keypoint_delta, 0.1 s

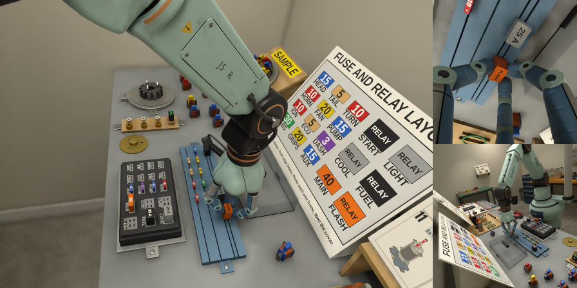R 75 481 349, -1 100 0, 97 1 23, 16, tips 0 -23 147, 10 6 147, -11 7 146. Base. Camera 520, 6 66 75, 100 -9 0

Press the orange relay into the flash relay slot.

R500500500494500499506500501t500536477i464478461m538478461 B500500500
